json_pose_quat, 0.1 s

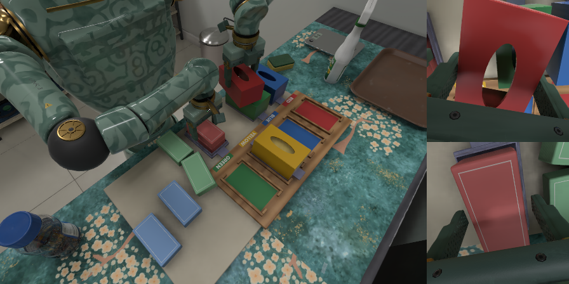R 385 50 73, 0 -1 -100, 1 -100 1, 79. L 374 224 163, -1 0 -100, 28 96 0, 82. Base. Camera 701 -209 609, -41 38 -83, 71 71 -2
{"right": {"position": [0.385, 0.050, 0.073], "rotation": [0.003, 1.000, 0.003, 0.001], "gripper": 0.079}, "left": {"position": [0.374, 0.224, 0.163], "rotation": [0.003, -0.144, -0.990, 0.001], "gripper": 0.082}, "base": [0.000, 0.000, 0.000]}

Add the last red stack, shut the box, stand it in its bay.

{"right": {"position": [0.387, 0.050, 0.079], "rotation": [0.002, 1.000, 0.003, 0.002]}, "left": {"position": [0.374, 0.224, 0.164], "gripper": 0.072}}
